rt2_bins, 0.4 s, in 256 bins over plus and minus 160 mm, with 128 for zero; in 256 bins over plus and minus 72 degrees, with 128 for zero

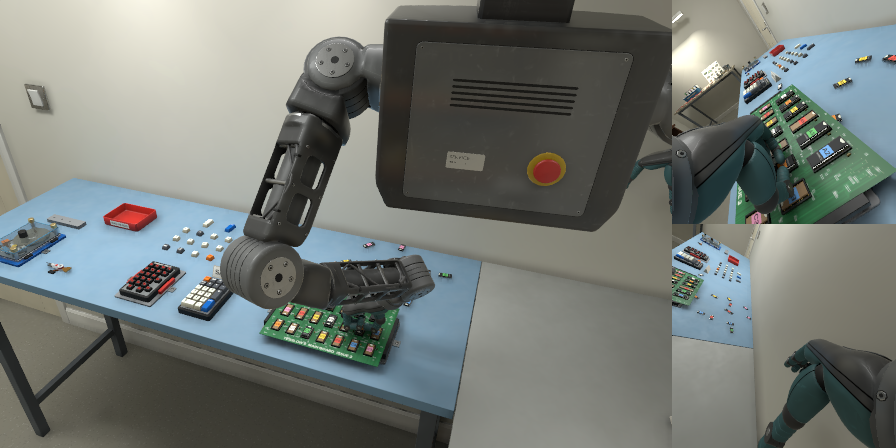R 352 -381 307, 1 0 -100, 64 77 0, 96, tips 15 -12 123, 21 106 124, 4 106 125, -13 107 122. L 94 201 20, 1 0 -100, -14 -99 0, 0, tips 17 -35 105, 19 -55 103, 7 -44 71, -10 -40 63. Base. Camera -721 81 803, 83 19 -52, 23 -97 1

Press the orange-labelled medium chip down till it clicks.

0 128 128 128 128 128 128 0 128 128 128 128 128 128 128 128 128 128 128 128 128 127 142 128 128 128 255 128 134 130 127 122 130 128 128 127 128 128 128 128 128 128
